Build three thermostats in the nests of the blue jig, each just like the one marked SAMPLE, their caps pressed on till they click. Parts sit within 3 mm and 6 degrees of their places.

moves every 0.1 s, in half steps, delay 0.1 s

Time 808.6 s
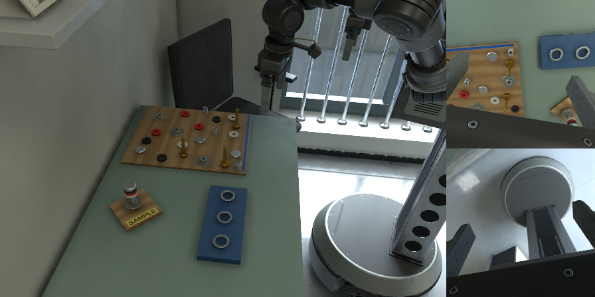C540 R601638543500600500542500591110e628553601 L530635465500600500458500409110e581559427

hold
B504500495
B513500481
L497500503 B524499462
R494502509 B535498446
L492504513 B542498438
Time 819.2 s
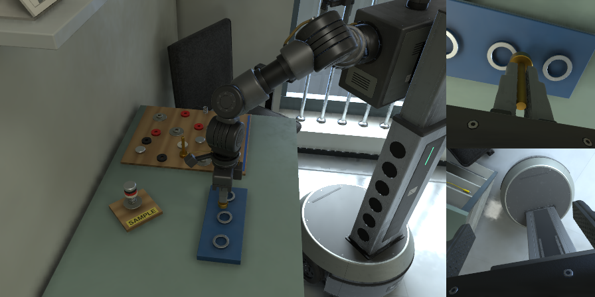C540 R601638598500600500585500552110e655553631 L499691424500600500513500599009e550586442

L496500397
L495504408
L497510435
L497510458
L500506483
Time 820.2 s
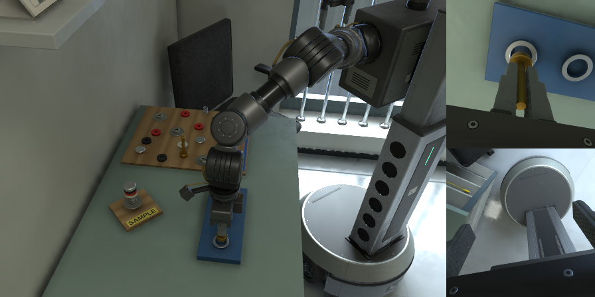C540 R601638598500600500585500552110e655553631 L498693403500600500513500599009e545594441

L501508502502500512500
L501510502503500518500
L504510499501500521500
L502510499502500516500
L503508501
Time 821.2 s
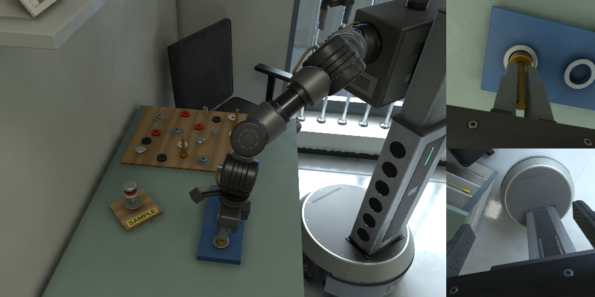C540 R601638598500600500585500552110e655553631 L499696403487599502513500599009e555595436

L498508501498500484500
L496510501497500480500
L496508501497500482500
L498504501498500488500
hold
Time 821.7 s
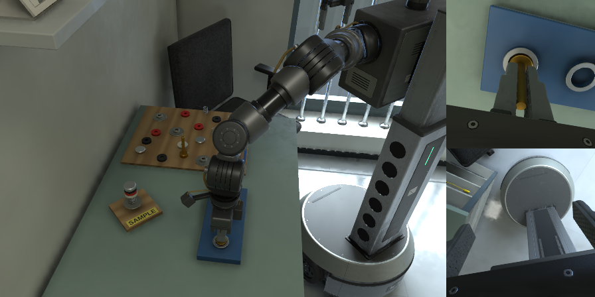C540 R601638598500600500585500552110e655553631 L498698404500600500513500599009e544597440

hold
L500500500
hold
L500500500500500500510
hold
hold
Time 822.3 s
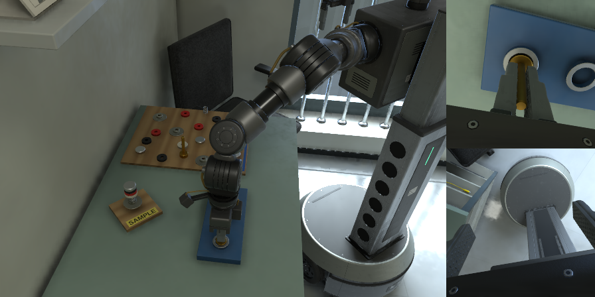C540 R601638598500600500585500552110e655553631 L498698403500600500513500599012e544597441

hold
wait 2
L501488502
L501472502
L500444500e508470505
L501426502500500500507
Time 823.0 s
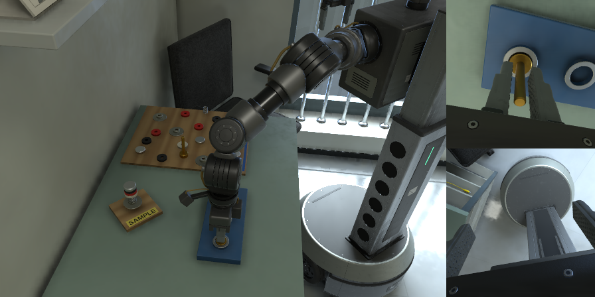C540 R601638598500600500585500552110e655553631 L498693404500600500513500599019e545594441

L497422514
L492432531
L480448561
L471462588
L466476604
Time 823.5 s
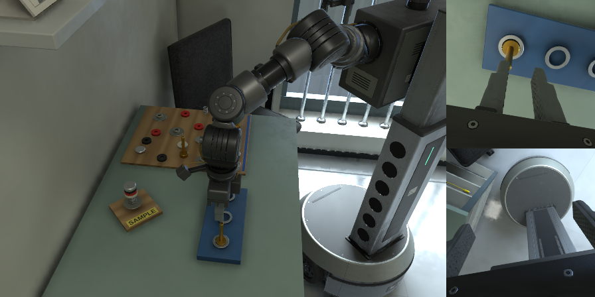C540 R601638598500600500585500552110e655553631 L496679412500600500513500599026e547582446

L465484607
L464490609
L465496607
L464500609
L464502609e472504517
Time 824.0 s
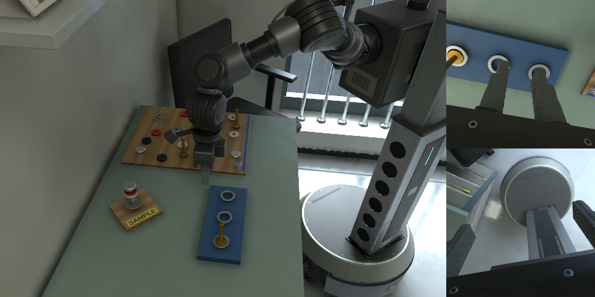C540 R601638598500600500585500552110e655553631 L487676438500600499513501599026e543577452

L464502609
L464506609
L466508609
L465512611
L466514609
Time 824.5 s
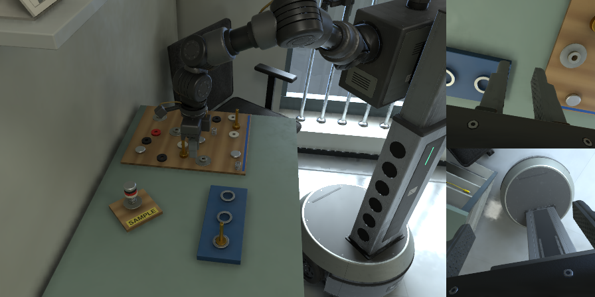C540 R601638598500600500585500552110e655553631 L477677467500600499513500599026e533580458

L465518607
L468522597
L471526588
L480526561
L489522534
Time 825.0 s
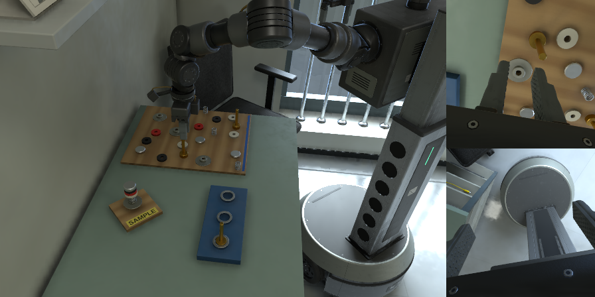C540 R601638598500600500585500552110e655553631 L469683490500600499513501599026e520587466

L495512515
L500504504
hold
hold
hold
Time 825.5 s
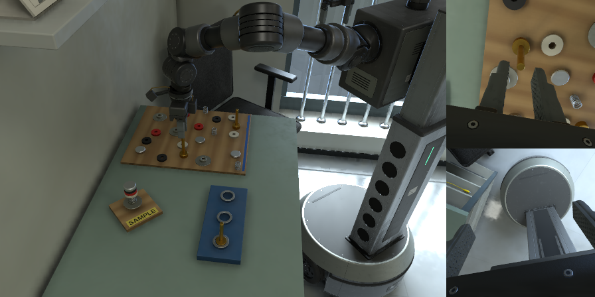C540 R601638598500600500585500552110e655553631 L468684492500600500513500599026e519588467

L500514500
L500530500
L500558500
L500574500
L500568500
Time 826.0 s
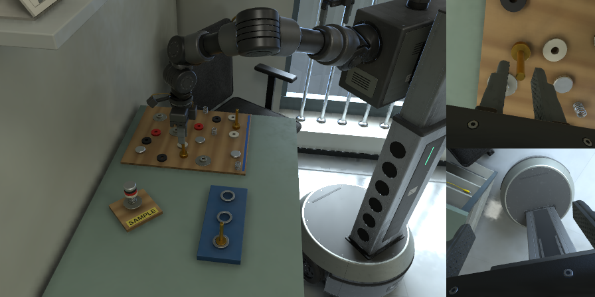C540 R601638598500600500585500552110e655553631 L468696492500600500513500599026e516594467

L500546500
L502524499
hold
L501502502
hold
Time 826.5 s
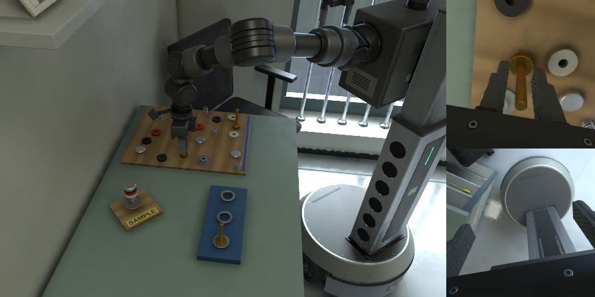C540 R601638598500600500585500552110e655553631 L468701492500600500513500599026e515598467

L500500500500500500474
hold
hold
hold
hold
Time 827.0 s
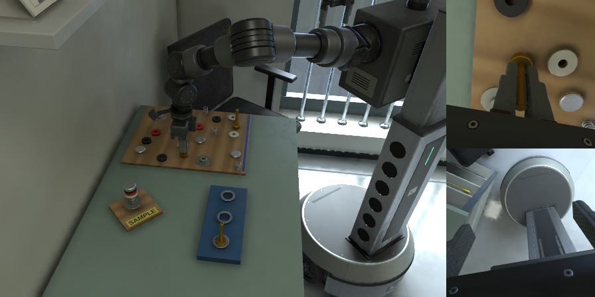C540 R601638598500600500585500552110e655553631 L468701492500600500513500599009e515598467

hold
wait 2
L502490495
L507482485
L519472461
L530470438
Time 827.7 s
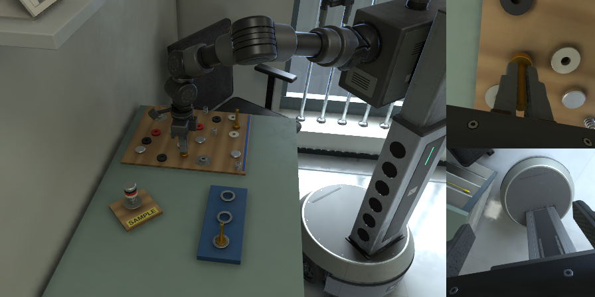C540 R601638598500600500585500552110e655553631 L470698489500600500513500599009e517594466

L539470417
L544474407e556460460
L547480402
L547486402
L548488399
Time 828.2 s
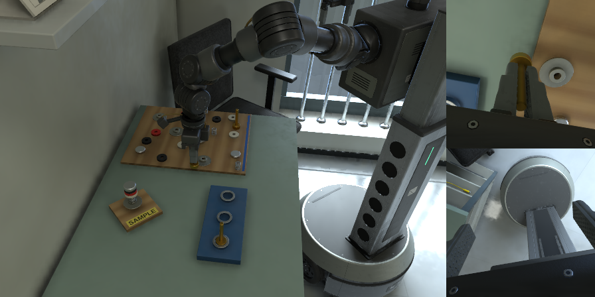C540 R601638598500600500585500552110e655553631 L480693466500600500513500599009e530584457

L547488402
L547490402
L546492400
L547494397
L547496402
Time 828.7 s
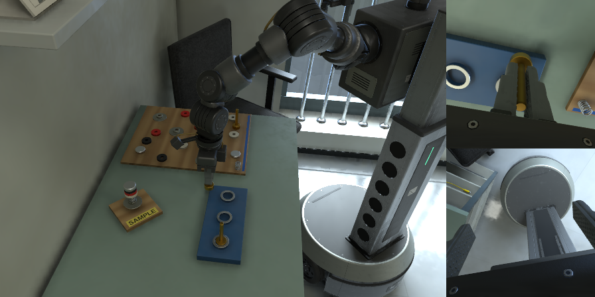C540 R601638598500600500585500552110e655553631 L493691439500600500513500599009e541580450

L545500409
L539504417
L527510441
L516510464
L507508485
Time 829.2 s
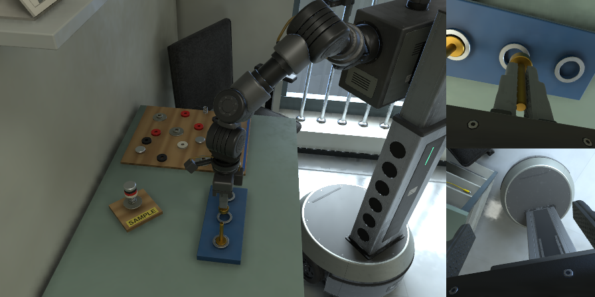C540 R601638598500600500585500552110e655553631 L500692424500600500513500599009e547582446

hold
hold
hold
hold
L500504500501500508500
L502508499502500516500e543508471
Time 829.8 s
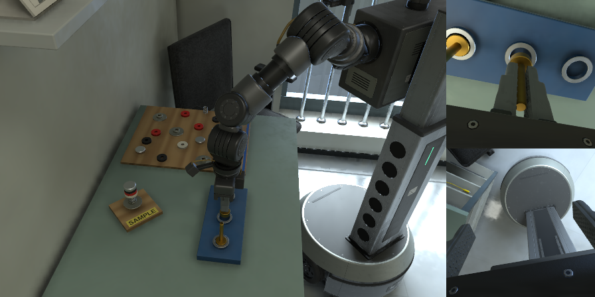C540 R601638598500600500585500552110e655553631 L500693423499600500513500599009e547582445

L504510499504500522500e553512465
L504510500503500520500
L503510501
L501506502
L502504499
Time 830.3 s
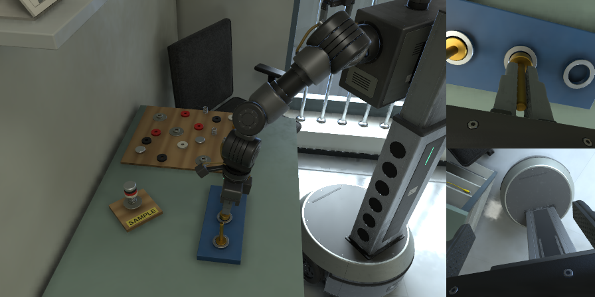C540 R601638598500600500585500552110e655553631 L501696423486599502513500599009e556584440

L504502499
L504502499
L502504499500500496500
L498506501498500488500
L496508501497500480500
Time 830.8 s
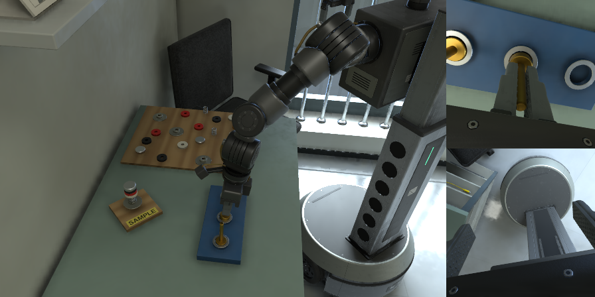C540 R601638598500600500585500552110e655553631 L501697423491600501513500599009e554585441

L496510501497500482500
L496508501499500485500
hold
hold
hold
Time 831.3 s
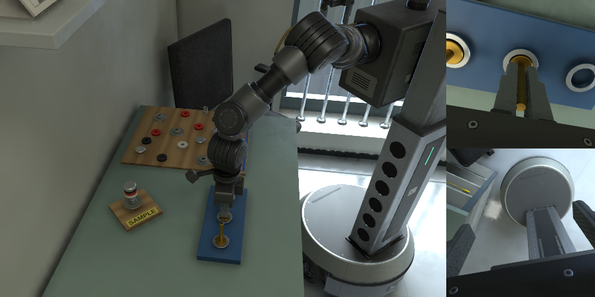C540 R601638598500600500585500552110e655553631 L501698423500600500513500599009e546586444

L500500500500500500510
hold
hold
hold
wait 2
L500486500
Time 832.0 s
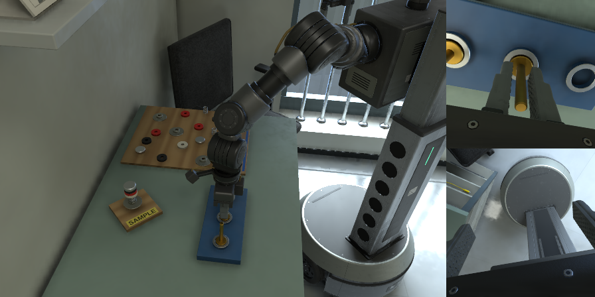C540 R601638598500600500585500552110e655553631 L500698423500600500513500599019e546586444

L500470500
L502440499
L503420503500500500507
L504410522
L506420545
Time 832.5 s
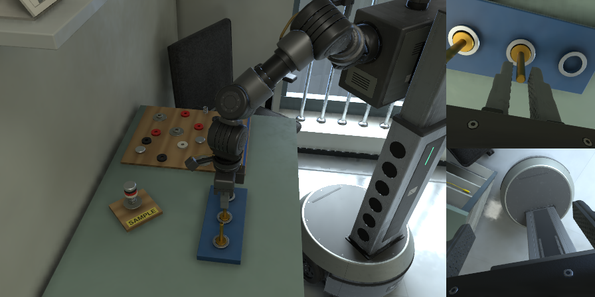C540 R601638598500600500585500552110e655553631 L501684425500600500513500599023e549576448

L509438576
L510454596
L513470610
L515478614e517470517
L514486618
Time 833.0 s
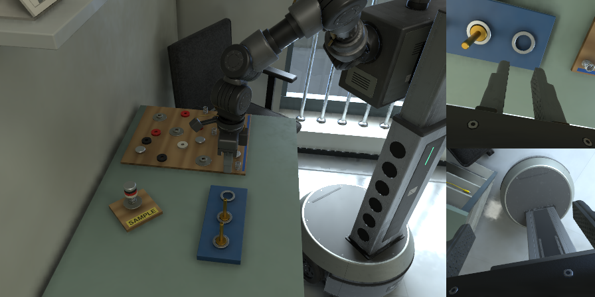C540 R601638598500600500585500552110e655553631 L503673448500600500513500599026e555564454

L514492618
L514498618
L514500618
L514502618
L514504618
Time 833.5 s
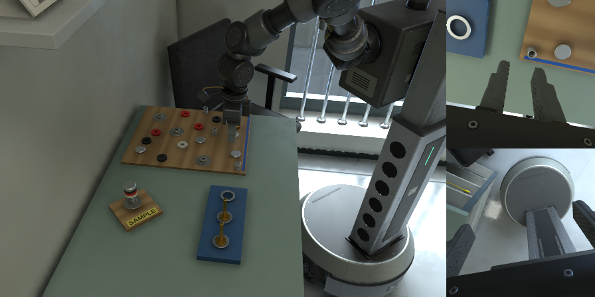C540 R601638598500600500585500552110e655553631 L507672480500600500513500599026e552561460

L514508618
L514512618e445522518
L514514618e437530521
L514516617
L513520615
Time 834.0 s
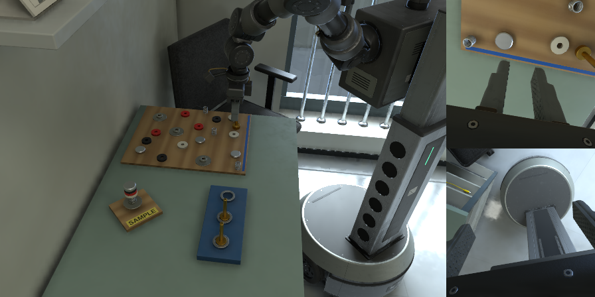C540 R601638598500600500585500552110e655553631 L510675508500600500513500599026e538564467

L513524615
L513530608
L512536594
L507536566
L504530535
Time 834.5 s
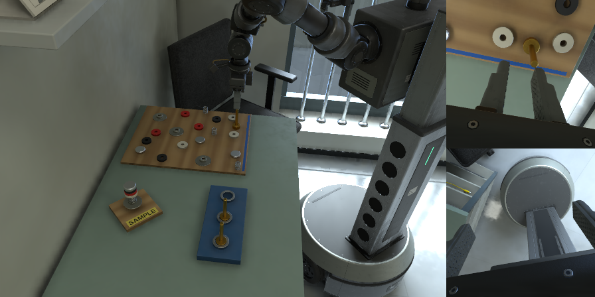C540 R601638598500600500585500552110e655553631 L512682530500600500513500599026e519571484

L502516512
L501504504
hold
hold
hold
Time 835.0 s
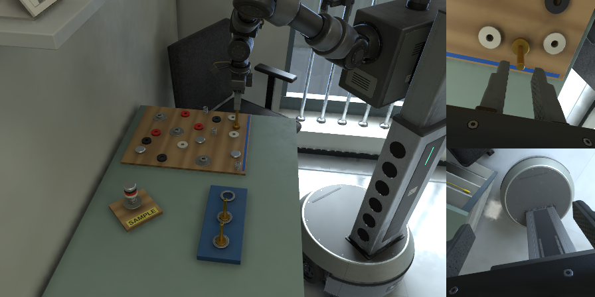C540 R601638598500600500585500552110e655553631 L512684531500600500513500599026e517573485

L500514500
L502532499
L502558499
L500572500e459558517
L500566500
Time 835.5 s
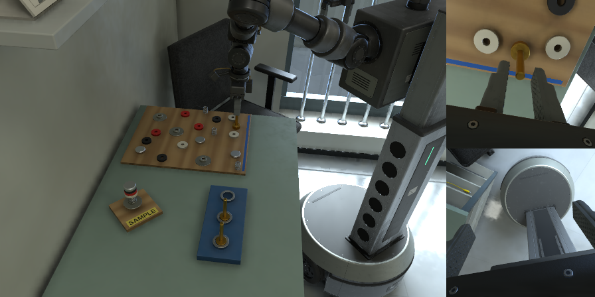C540 R601638598500600500585500552110e655553631 L513696531500600500513500599026e511581487

L500548500
L501526502
L500510500
hold
hold
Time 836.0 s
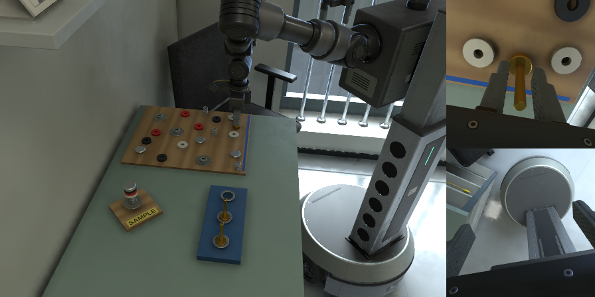C540 R601638598500600500585500552110e655553631 L512701531500600500513500599026e508587488

hold
L502500499500500500474
hold
hold
hold
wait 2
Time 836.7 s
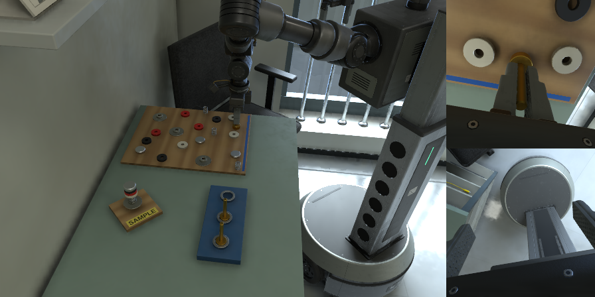C540 R601638598500600500585500552110e655553631 L513701531500600500513500599009e508587488

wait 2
L499490496
L499478485
L495468459
L493464430
L491466407
